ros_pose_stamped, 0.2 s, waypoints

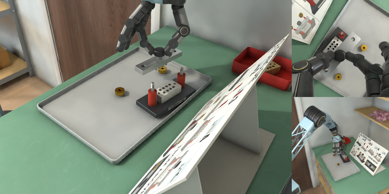R 789 -4 153, 5 -41 -91, -99 -14 1, 21, tips 0 -25 175, 30 95 176, 0 20 177, -30 96 176. Camera 968 -665 538, -24 74 -63, 95 31 0
pose: {position: {x: 0.7895, y: -0.0045, z: 0.1525}, orientation: {x: 0.738, y: -0.642, z: 0.156, w: 0.140}}
gripper: {position: 0.0211}
thumb: {thumb_x: 0.0000, thumb_y: -0.0247, thumb_z: 0.1751}
index: {index_x: 0.0303, index_y: 0.0952, index_z: 0.1759}
middle: {middle_x: 0.0000, middle_y: 0.0196, middle_z: 0.1774}
ring: {ring_x: -0.0303, ring_y: 0.0959, ring_z: 0.1757}

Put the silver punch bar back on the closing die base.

pose: {position: {x: 0.7988, y: -0.0100, z: 0.1533}, orientation: {x: 0.739, y: -0.640, z: 0.157, w: 0.139}}
gripper: {position: 0.0066}
thumb: {thumb_x: 0.0000, thumb_y: -0.0070, thumb_z: 0.1683}
index: {index_x: 0.0303, index_y: 0.0947, index_z: 0.1761}
middle: {middle_x: 0.0000, middle_y: -0.0065, middle_z: 0.1655}
ring: {ring_x: -0.0303, ring_y: 0.0951, ring_z: 0.1761}
